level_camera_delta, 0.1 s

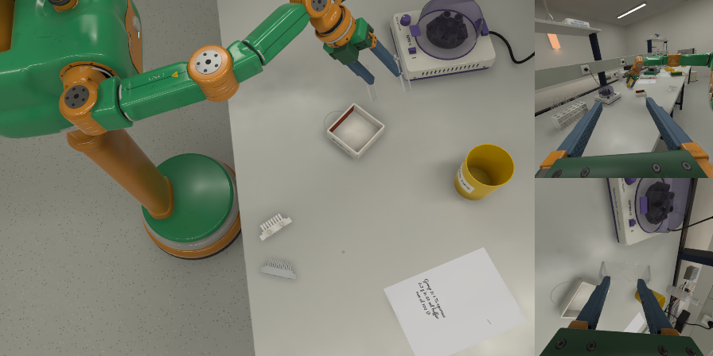R 153 802 516, 61 78 -16, 77 -63 -13, 49. L -229 659 935, 71 7 -70, -70 4 -71, 80. Camera 914, -9 93 35, 100 9 0

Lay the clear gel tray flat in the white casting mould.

R493500488486488507502 L500500500500500500500
